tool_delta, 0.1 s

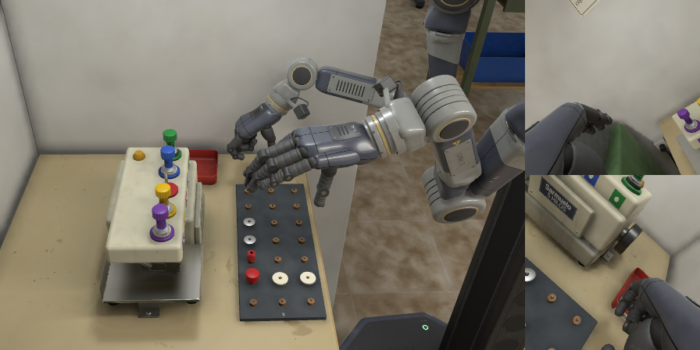R 7 819 1104, 1 100 -4, -98 0 -21, 22, tips 16 21 106, 17 73 108, 7 43 74, -10 40 66, -21 39 59. L 55 523 641, -47 88 -7, 87 47 13, 96, tips 15 12 123, 21 -106 124, 4 -106 125, -13 -107 122, -28 -104 102. Base. Camera 1661, 2 62 79, 100 -4 0

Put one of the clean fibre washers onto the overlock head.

R550493505501502494500t500500500i500500500m500500500r500500500l500500500 L500500500 B500500500
